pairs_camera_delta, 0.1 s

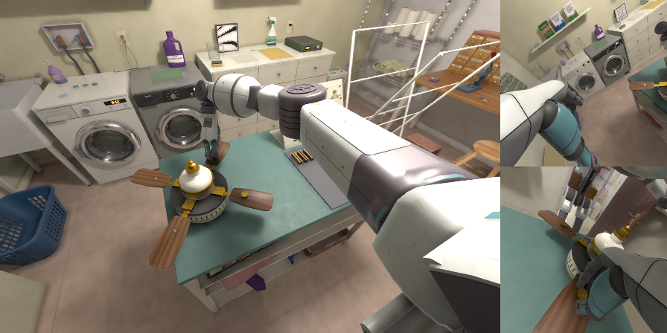R -158 -64 845, 0 69 72, -8 72 -69, 22, tips 21 36 153, 34 78 155, 9 80 154. L -591 46 132, 0 69 72, 42 65 -63, 119, tips 21 14 152, 30 -130 154, 6 -130 154. Base. Head -25 46. Camera 685, 0 -69 -72

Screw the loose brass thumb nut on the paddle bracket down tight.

R: position x=+0 y=+0 z=+0 rotation rx=+0.0 ry=+1.7 rz=+1.7 grip=-7 thumb thumb_x=+0 thumb_y=+3 thumb_z=+0 index index_x=+0 index_y=-4 index_z=+0 middle middle_x=+0 middle_y=-4 middle_z=+0 | base forward=+0 left=+0 turn_left=+0.0 | head pan=+0.1 tilt=+0.0
